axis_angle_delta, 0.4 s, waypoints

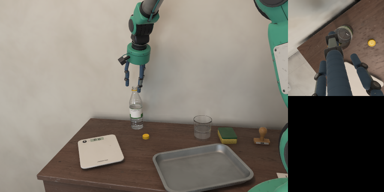R 558 -706 228, 20 -27 -94, -98 -14 -17, 64. Camera 237 416 614, 23 -91 -36, -97 -23 -5

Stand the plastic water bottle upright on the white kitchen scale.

position: 0.5 -0.8 -2.6; rotation: -0.50 -0.31 0.81 0.4; gripper: 6.0
